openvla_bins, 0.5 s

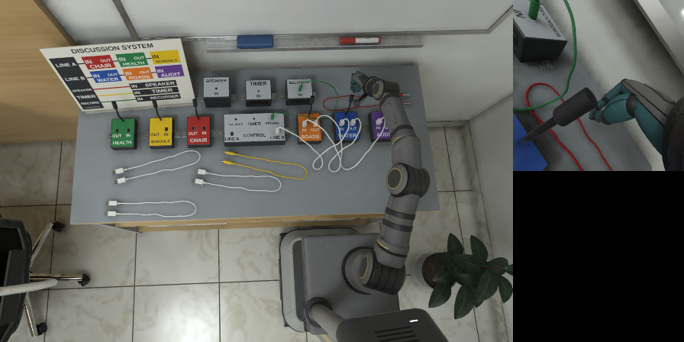R 353 -299 1330, -2 23 97, -29 -93 22, 0, tips 11 34 105, 15 43 105, 5 36 59. Base. Camera 1280, 2 -23 -97

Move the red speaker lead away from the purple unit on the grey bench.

135 121 111 130 129 131 3 128 117 129 127 138 130 128 128 130 128 128 128
